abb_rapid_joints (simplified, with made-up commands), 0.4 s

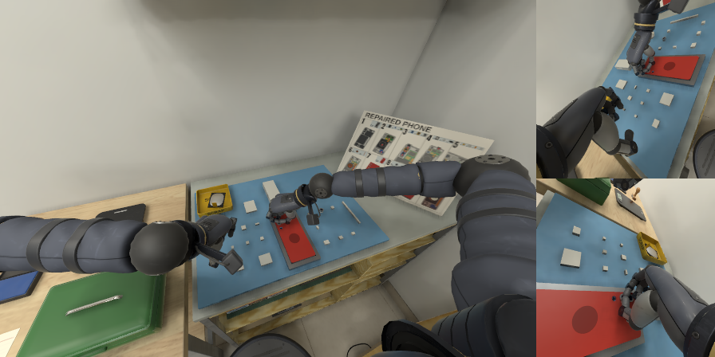R joints 87 56 -112 112 87 -29 -11, 469 -144 913, 1 4 -100, 43 90 4, 0, tips 18 39 106, 19 52 108, 6 43 74, -10 40 66, -21 39 60. L joints 86 36 -94 141 47 -79 78, 369 33 1014, 0 0 -100, -86 51 0, 28, tips 16 -17 107, 16 -77 107, 6 -43 74, -10 -40 66, -21 -39 60. Torso joints 740. Base. Camera 131 -20 1457, 71 -18 -68, -24 -97 0
T_ROB_R: MoveAbsJ [87.2,55.7,-112.1,112.1,86.5,-29.3,-11.2], v10, fine, tool0;
T_ROB_R: g_MoveTo 0.0;
T_ROB_R: Set_thumb [17.8,39.0,106.4];
T_ROB_R: Set_index [19.5,51.6,107.7];
T_ROB_R: Set_middle [6.3,43.3,74.4];
T_ROB_R: Set_ring [-9.8,40.1,66.2];
T_ROB_R: Set_little [-21.0,38.6,59.5];
T_ROB_L: MoveAbsJ [86.4,36.3,-94.2,140.8,47.2,-78.8,78.1], v10, fine, tool0;
T_ROB_L: g_MoveTo 28.1;
T_ROB_L: Set_thumb [16.4,-17.0,106.5];
T_ROB_L: Set_index [16.3,-76.6,107.4];
T_ROB_L: Set_middle [6.0,-43.5,74.4];
T_ROB_L: Set_ring [-10.0,-40.1,66.0];
T_ROB_L: Set_little [-21.1,-38.9,59.9];
Set_torso [739.7];
Set_base [0.0,0.0,0.0];

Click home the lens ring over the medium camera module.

T_ROB_R: MoveAbsJ [85.5,54.5,-112.6,110.6,85.1,-28.2,-10.9], v30, fine, tool0;
T_ROB_R: Set_thumb [17.6,40.9,105.4];
T_ROB_R: Set_index [19.5,49.0,106.6];
T_ROB_R: Set_middle [6.3,43.3,71.4];
T_ROB_R: Set_ring [-9.8,40.1,63.2];
T_ROB_R: Set_little [-21.0,38.6,57.5];
T_ROB_L: MoveAbsJ [86.3,36.5,-94.2,140.5,47.4,-78.4,77.7], v10, fine, tool0;
T_ROB_L: g_MoveTo 27.9;
T_ROB_L: Set_thumb [16.2,-17.0,106.2];
T_ROB_L: Set_index [16.4,-76.5,107.3];
T_ROB_L: Set_middle [5.9,-44.0,74.0];
T_ROB_L: Set_ring [-10.0,-40.9,65.1];
T_ROB_L: Set_little [-20.7,-38.8,60.0];
